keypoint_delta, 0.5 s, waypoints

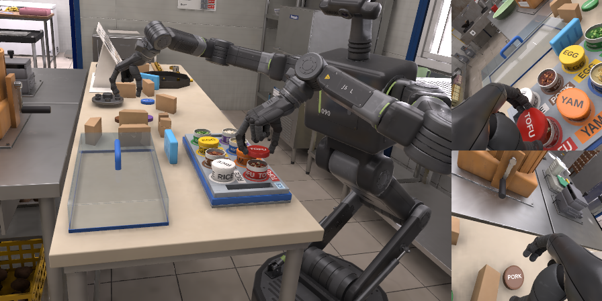R -311 340 1323, 1 100 -1, -97 1 22, 66, tips 15 6 124, 23 87 125, 7 87 125, -10 40 66, -22 39 60. L 107 346 899, 0 100 0, 99 0 14, 50, tips 16 -14 124, 24 -78 125, 7 -79 125, -10 -43 56, -22 -42 51. Base. Camera 457, 3 37 93, 100 -8 0

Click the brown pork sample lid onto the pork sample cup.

R476501533501500493496499507t500500500i500501500m500501500r500500500l500500500 L500500500486500498515500502t504459488i498521496m499521494r500500500l501501501 B500500500
